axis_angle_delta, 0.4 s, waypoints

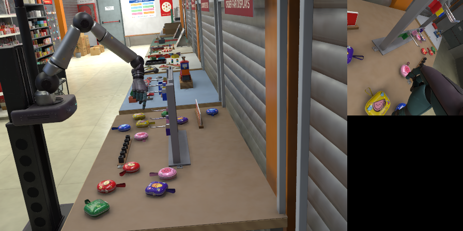R 513 68 134, -16 0 -99, 25 -97 -4, 58, tips 15 -3 125, 15 96 125, 6 43 74, -10 41 66, -22 39 60. Base. Camera 702 -1714 617, -1 95 -30, 100 -1 -9

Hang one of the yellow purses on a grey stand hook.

position: -1.1 3.1 -6.2; rotation: -0.21 0.33 -0.92 16.8; gripper: 5.8; thumb: 0.0 0.1 0.0; index: 0.0 -0.1 0.1; middle: 0.0 0.0 0.0; ring: 0.0 0.0 -0.1; little: 0.0 0.0 0.0
base: 0.1 0.0 0.0
